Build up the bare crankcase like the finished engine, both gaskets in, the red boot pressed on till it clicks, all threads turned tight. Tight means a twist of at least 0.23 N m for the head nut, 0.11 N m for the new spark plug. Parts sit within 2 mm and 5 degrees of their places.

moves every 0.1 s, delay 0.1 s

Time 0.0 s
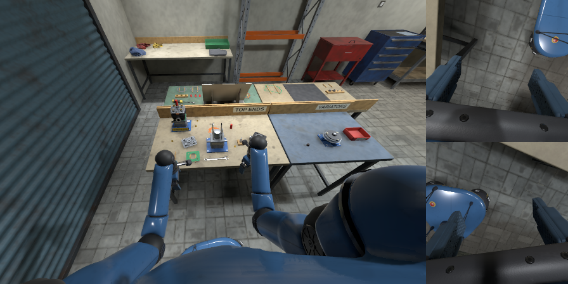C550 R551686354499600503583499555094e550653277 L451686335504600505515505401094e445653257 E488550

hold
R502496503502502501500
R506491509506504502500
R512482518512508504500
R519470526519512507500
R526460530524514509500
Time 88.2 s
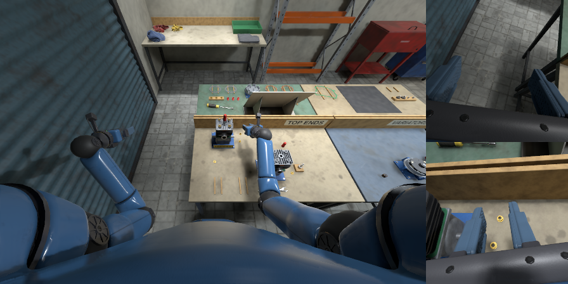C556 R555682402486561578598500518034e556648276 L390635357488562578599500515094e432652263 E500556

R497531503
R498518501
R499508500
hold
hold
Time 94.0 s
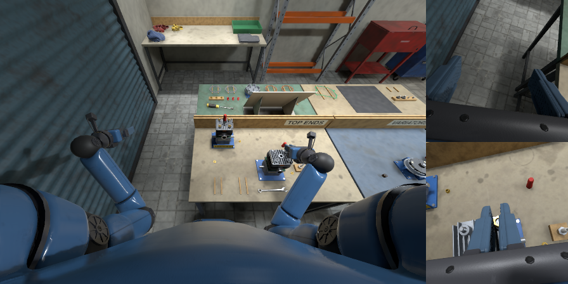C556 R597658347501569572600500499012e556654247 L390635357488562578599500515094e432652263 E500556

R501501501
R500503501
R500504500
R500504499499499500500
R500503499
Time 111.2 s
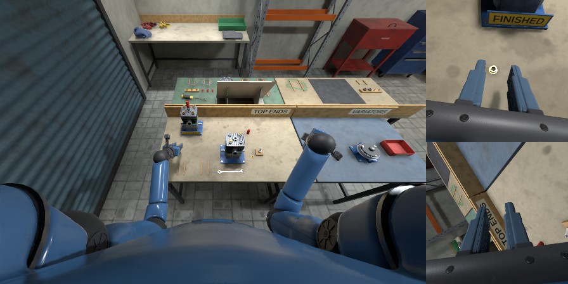C556 R621642348547568556469572438024e563652261 L444697376515565575598500481033e444654253 E500556

R535489476467476466500
R533489475466477470500
R530489476467480474500
R522491481474485481500
R513494488483491488500
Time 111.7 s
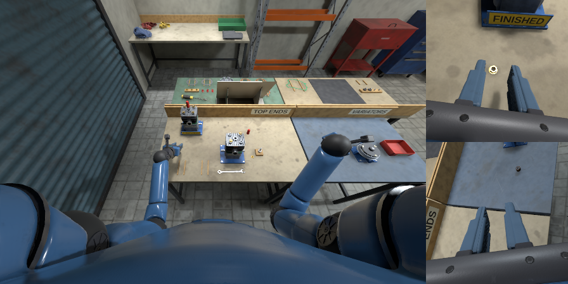C556 R640636334566563540536519409024e566652262 L444697376515565575598500481033e444654253 E500556

R506497494491496494500
R501499498
hold
hold
hold
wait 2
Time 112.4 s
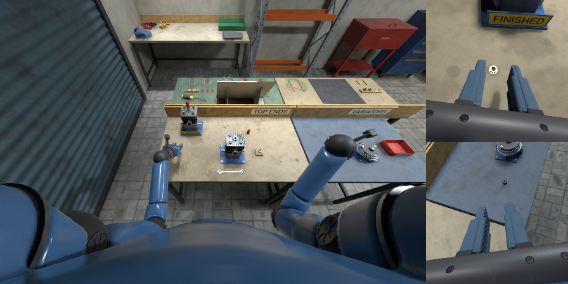C556 R643634331570562535545500411024e567651263 L444697376515565575598500481033e444654253 E500556

R499500500 L499499501
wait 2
R500500500
hold
L500503501
L501508503
L502514507
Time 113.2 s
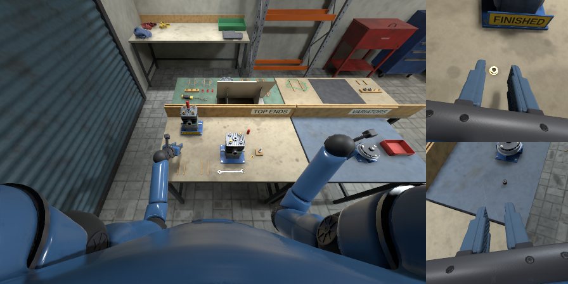C556 R643635331570562535545500411024e567651263 L444697377515565575598500481033e444654254 E500556

L502520511499499500500
L502521513
L502518511
L502514508
L501511506
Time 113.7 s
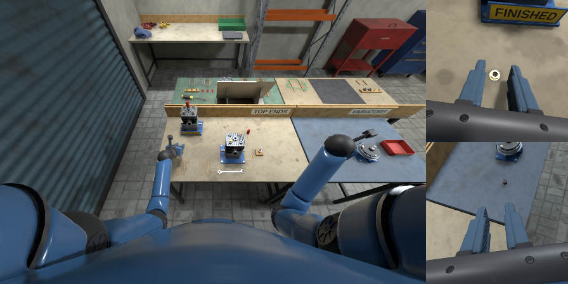C556 R643635331570562535545500411024e567651262 L445707382514566574598500482033e444653260 E500556

L501507504
hold
L500500500
hold
hold
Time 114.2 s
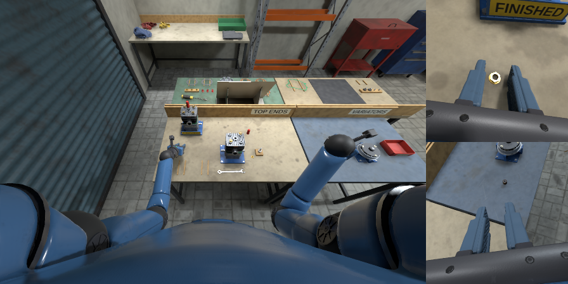C556 R643635331570562535545500411024e567651263 L445710384514566574598500482033e444653263 E500556

L500500500500500500476
hold
hold
hold
hold
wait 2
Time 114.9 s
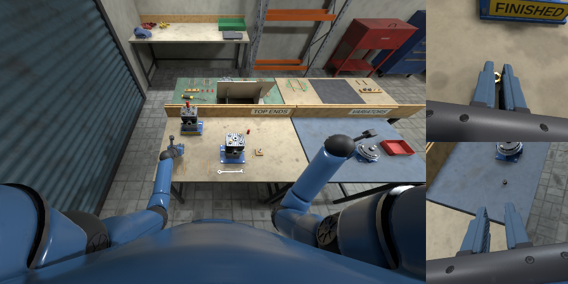C556 R643635331570562535545500411024e567651263 L445711384514566574598500482012e444652263 E500556

hold
L499496500500500500495
L500489500
L504481500500501500500
L510472499500503500500
L521466498500507500500
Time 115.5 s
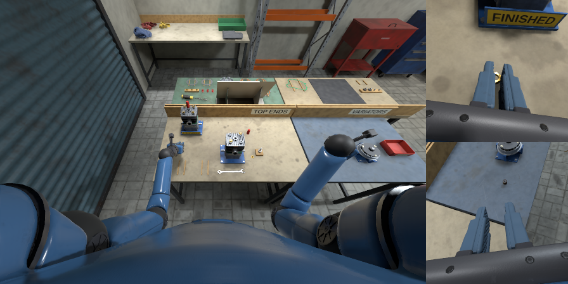C556 R643635331570562535545500411024e567651262 L447704384515566574598500480012e444653262 E500556

L534463497500511500504
L543462496500514500500
L547463496500515499500
L549465496500516499500
L549466496500517500500
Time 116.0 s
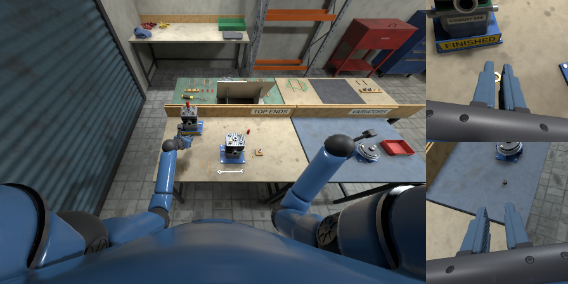C556 R643635331570562535545500411024e567651263 L467684382531566569591500459012e446653262 E500556

L550467495500517500500
L551467495500517499500
L551469494500517499500
L551470494500517500500
L552471494500517500500
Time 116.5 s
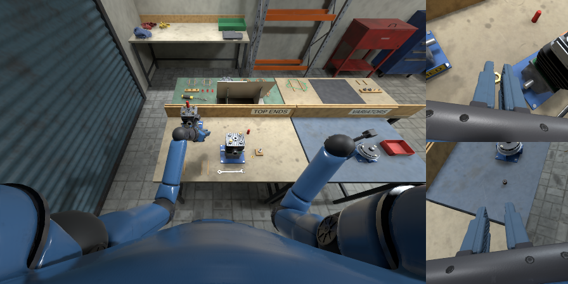C556 R643635331570562535545500411024e567651263 L495666379551566555573500432012e450651270 E500556

L553474494499516499500
L551480494500515500500
L546488495500513500500
L535497496500509499500
L520505497500505499500
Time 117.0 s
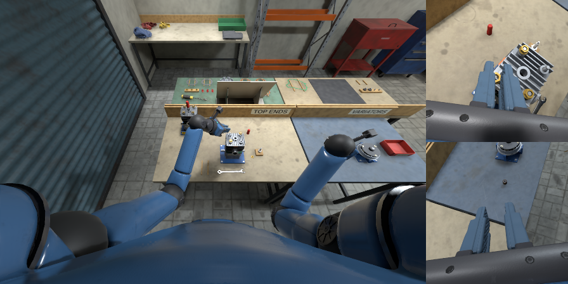C556 R643635331570562535545500411024e567651262 L522656376565566539552500415012e458645282 E500556

L508507498
hold
hold
hold
hold
